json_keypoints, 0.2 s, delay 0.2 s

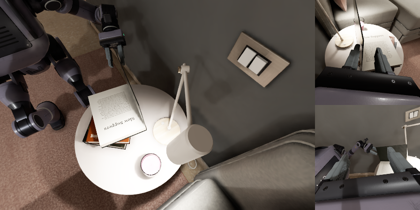R 425 -54 961, -22 97 -9, 97 20 -15, 94. L 355 351 700, 82 -35 -46, -45 -88 -13, 38. Camera 814 224 1142, -40 30 -87, 57 82 2
{"right": {"points": [451.1, -170.5, 972.0, 369.7, -65.6, 969.4, 480.0, -42.3, 952.5]}, "left": {"points": [257.0, 392.4, 754.7, 342.1, 325.1, 695.9, 368.1, 376.4, 703.4]}}

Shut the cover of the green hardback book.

{"right": {"points": [451.2, -170.6, 972.0, 369.8, -65.6, 969.4, 480.1, -42.4, 952.4]}, "left": {"points": [263.1, 352.8, 737.7, 333.8, 279.2, 668.3, 371.8, 315.5, 692.8]}}
